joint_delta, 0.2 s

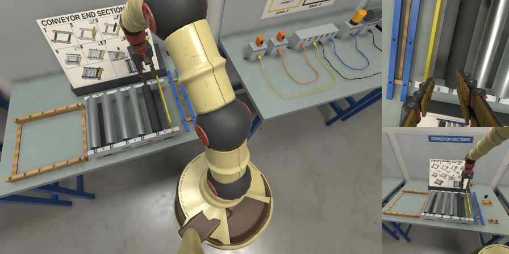R joints 7 22 19 87 0 52 1, 643 -74 208, 0 0 -100, 13 99 0, 40. Torso joints 280. Base. Camera 27 149 901, 34 -28 -90, -62 -78 0

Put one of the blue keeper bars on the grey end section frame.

R499500500500499500501500 B496460500
